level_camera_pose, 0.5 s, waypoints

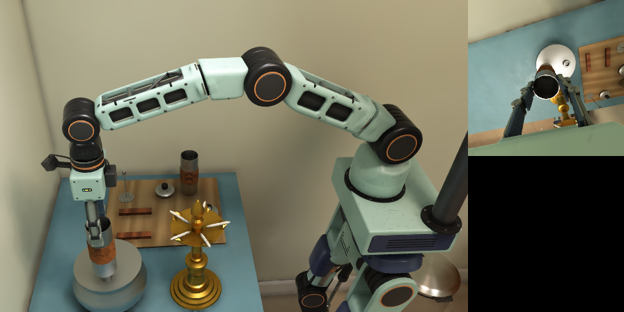R -251 768 715, 0 100 -1, -13 1 99, 56. Base. Camera 1053, 4 61 79, 100 -6 0
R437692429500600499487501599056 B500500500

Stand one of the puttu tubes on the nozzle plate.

R437698429500600499488501599043
